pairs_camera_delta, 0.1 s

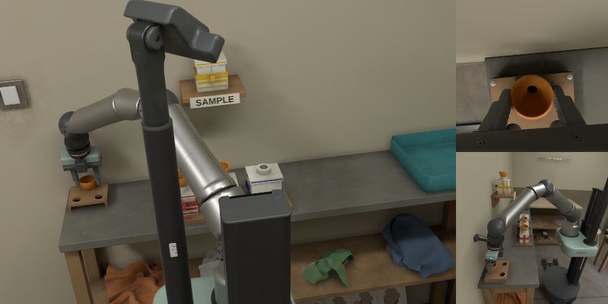R -435 91 1701, 2 75 66, 99 -12 10, 51. Base. Camera 936, -6 -87 -49

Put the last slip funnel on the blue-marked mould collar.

position x=+0 y=-2 z=-1 grip=-9 | base forward=+0 left=+0 turn_left=+0.0
